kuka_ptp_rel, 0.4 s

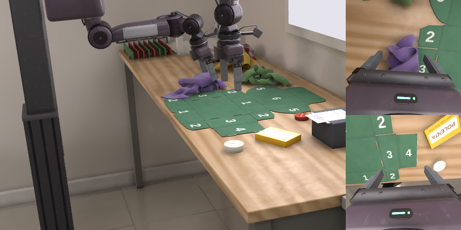R joints 87 54 -107 97 -71 -4 132, 470 -284 151, 0 0 -100, 0 -100 0, 110. L joints 9 6 -7 87 -29 -80 36, 541 176 62, 26 0 -97, -1 -100 0, 110. Torso joints 893. Base. Camera -52 -1795 585, 20 93 -31, 97 -24 -7

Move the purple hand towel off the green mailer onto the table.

L: PTP_REL {A1 0.60, A2 0.73, A3 -1.08, A4 -2.09, A5 0.91, A6 1.81, A7 0.05}
